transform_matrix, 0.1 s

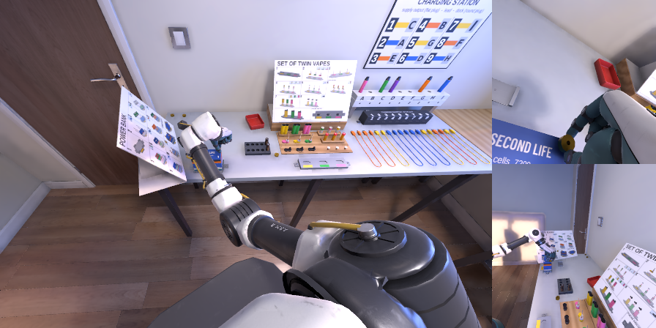R 614 -256 101, 0 -1 -100, 71 -70 0, 4, tips 9 33 124, 18 60 125, 7 45 69, -10 41 62, -21 40 57. Base. Head -32 47. Camera 77 -46 646, 55 -36 -75, -53 -85 2
matrix: 0.703 0.711 -0.003 0.614 0.711 -0.703 -0.008 -0.256 -0.008 0.004 -1.000 0.101; gripper: 0.004; thumb: 0.009 0.033 0.124; index: 0.018 0.060 0.125; middle: 0.007 0.045 0.069; ring: -0.010 0.041 0.062; little: -0.021 0.040 0.057
base: 0.000 0.000 0.000
head: -0.560 0.820

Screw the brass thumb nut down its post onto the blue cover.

matrix: 0.703 0.711 -0.001 0.615 0.711 -0.703 -0.006 -0.255 -0.005 0.004 -1.000 0.101; gripper: 0.000; thumb: 0.020 0.048 0.119; index: 0.018 0.046 0.119; middle: 0.007 0.045 0.068; ring: -0.010 0.041 0.063; little: -0.021 0.041 0.057
base: 0.000 0.000 0.001
head: -0.559 0.821
